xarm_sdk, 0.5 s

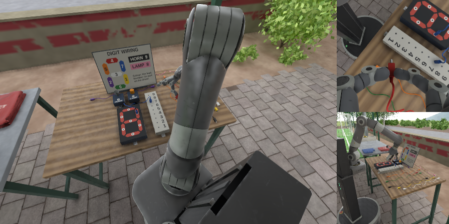R 365 -274 1014, -4 46 -89, 98 17 4, 7, tips 0 -18 158, 30 126 155, 0 12 160, -30 124 157. Base. Head -41 53. Camera -4 108 1560, 46 -39 -80, -65 -76 0
arm.set_servo_cartesian([365.1, -274.4, 1013.8, 177.3, -27.3, 101.3])
arm.set_gripper_position(38)
arm.move_thumb(0.0, -18.4, 157.5)
arm.move_index(30.3, 126.0, 155.4)
arm.move_middle(0.0, 11.7, 159.6)
arm.move_ring(-30.3, 124.3, 157.4)
base.move(0.0, 0.0, 0.0)
head.move(-40.5, 52.9)

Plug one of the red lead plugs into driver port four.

arm.set_servo_cartesian([409.7, -220.9, 987.5, 177.9, 1.0, 91.1])
arm.set_gripper_position(0)
arm.move_thumb(0.0, 5.5, 141.5)
arm.move_index(30.3, 126.2, 155.2)
arm.move_middle(0.0, -24.3, 130.6)
arm.move_ring(-30.3, 124.9, 156.8)
base.move(-0.1, 0.0, 0.0)
